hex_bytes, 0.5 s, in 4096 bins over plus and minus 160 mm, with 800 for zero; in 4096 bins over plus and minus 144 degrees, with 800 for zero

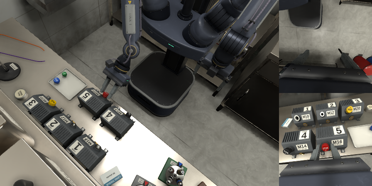R -84 761 421, -46 70 -54, -74 3 67, 34. L 350 676 459, 0 100 0, 77 0 -64, 110. Camera 840, 7 87 49, 100 -8 0

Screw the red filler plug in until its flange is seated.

8057FD7FB8017FB62AF8C800800800800800800000
